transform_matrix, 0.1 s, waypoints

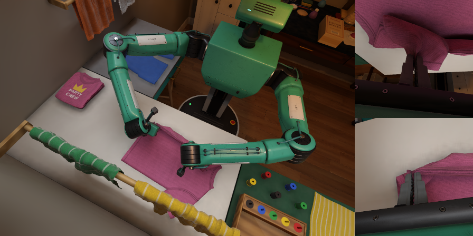R 506 -257 829, -57 4 -82, 7 100 0, 3. L 552 15 862, -44 21 -87, -43 -90 0, 4. Base. Camera 871 -35 1664, -48 -14 -87, -42 90 9
right matrix: -0.817 0.070 -0.572 0.506 0.056 0.998 0.041 -0.257 0.573 0.002 -0.819 0.829; gripper: 0.003
left matrix: 0.786 -0.434 -0.441 0.552 -0.380 -0.901 0.210 0.015 -0.488 0.002 -0.873 0.862; gripper: 0.004
base: 0.000 0.000 0.000

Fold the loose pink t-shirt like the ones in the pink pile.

right matrix: -0.804 0.069 -0.591 0.521 0.056 0.998 0.041 -0.257 0.592 0.000 -0.806 0.825; gripper: 0.000
left matrix: 0.786 -0.437 -0.437 0.559 -0.382 -0.900 0.212 0.012 -0.485 0.000 -0.874 0.867; gripper: 0.006
